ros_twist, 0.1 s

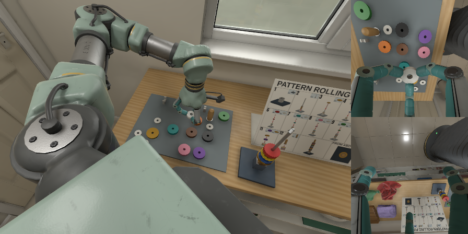R 385 -400 465, 0 0 -100, 0 100 0, 142, tips 0 -82 147, 71 41 147, -71 41 147. L 383 314 183, 0 0 -100, -45 -89 0, 28, tips 0 23 132, 19 -11 131, -18 -10 131. Base. Head 48 52. Camera 75 56 695, 40 45 -79, 74 -67 0

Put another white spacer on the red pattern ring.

right_twist: {linear: {x: 0.000, y: 0.000, z: 0.000}, angular: {x: 0.00, y: 0.00, z: 0.00}}
right_gripper: {position: 0.142}
right_thumb: {thumb_x: 0.000, thumb_y: 0.000, thumb_z: 0.000}
right_index: {index_x: 0.000, index_y: 0.000, index_z: 0.000}
right_middle: {middle_x: 0.000, middle_y: 0.000, middle_z: 0.000}
left_twist: {linear: {x: 0.081, y: -0.194, z: 0.123}, angular: {x: 0.00, y: 0.00, z: 0.00}}
left_gripper: {position: 0.013}
left_thumb: {thumb_x: 0.000, thumb_y: 0.000, thumb_z: 0.000}
left_index: {index_x: 0.000, index_y: 0.000, index_z: 0.000}
left_middle: {middle_x: 0.000, middle_y: 0.000, middle_z: 0.000}
cmd_vel: {linear: {x: 0.000, y: 0.000}, angular: {z: 0.00}}
head: {pan: 0.00, tilt: 0.00}
